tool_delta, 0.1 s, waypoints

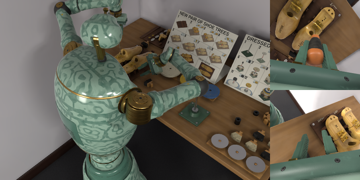R -24 1021 1169, -77 62 14, -27 -51 81, 33. L -150 898 1382, 1 100 0, -96 1 26, 29. Base. Camera 1982, -4 71 71, 100 6 0

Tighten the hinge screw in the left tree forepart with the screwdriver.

R500500500 L500500504500500500490 B500500500
